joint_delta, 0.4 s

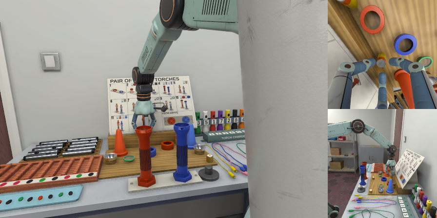R joints -1 60 58 -1 51 -107, 649 14 83, 5 -1 -100, -32 95 -2, 35, tips 0 -25 146, 22 12 146, -22 13 146. Torso joints 272. Base. Camera -134 303 351, 88 -43 -19, -45 -89 -3

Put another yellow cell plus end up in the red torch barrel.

R498510494499498503499t500500500i500500500m500500500 B500500500
